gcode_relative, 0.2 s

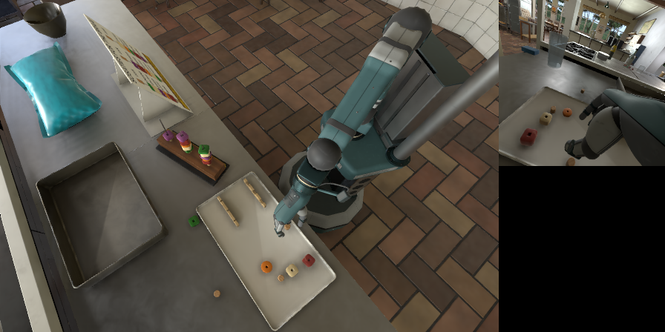R 445 361 123, -9 34 -94, 97 26 0, 29, tips 15 16 124, 15 77 125, 6 43 74. Camera 583 477 810, -9 -43 -90, -97 23 -1

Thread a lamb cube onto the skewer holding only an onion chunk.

G91 G1 X-22.6 Y31.9 Z-24.3 A-0.2 B-0.5 C4.6 S29.0
